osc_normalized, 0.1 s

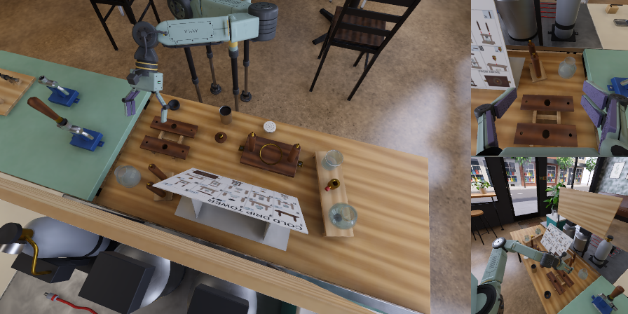R 719 53 211, 71 6 -70, 8 -100 0, 109. Base. Camera 1008 491 843, -36 -15 -92, -32 95 -3

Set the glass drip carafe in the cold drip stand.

[0.115, -0.073, -0.059, 0.006, -0.018, -0.008, -0.82, 0.000, 0.000, 0.000]
